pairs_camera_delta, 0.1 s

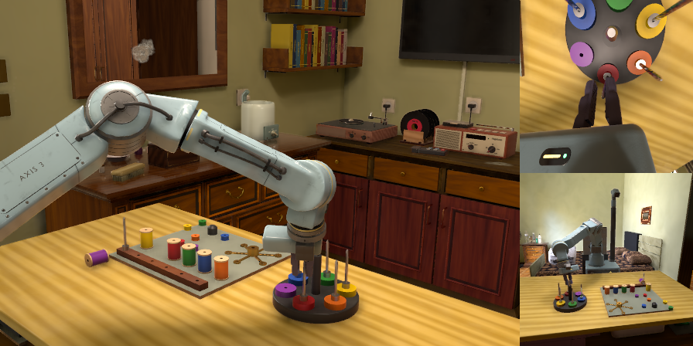R 87 181 1051, 4 83 55, 99 5 -15, 14. Base. Camera 527, 1 -97 -25

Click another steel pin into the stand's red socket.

position x=+2 y=-12 z=-3 rotation rx=+0.1 ry=+0.0 rz=+0.0
